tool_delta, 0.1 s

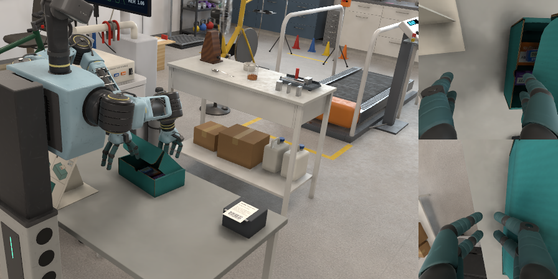R -103 888 1772, 12 99 12, -70 17 -70, 18, tips 18 -17 131, 19 17 131, -19 17 131, -19 -17 131. L -285 827 1590, 3 100 2, 71 -4 71, 112, tips 18 66 131, 19 -66 131, -19 -66 131, -19 66 131. Base. Camera 968, 3 41 91, 100 -7 0

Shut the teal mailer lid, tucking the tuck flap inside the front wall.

R500501502500500500501i500502500m500505501r500500500 L500527496500500500500t501500500i500500500m500500500r500501500 B500500500
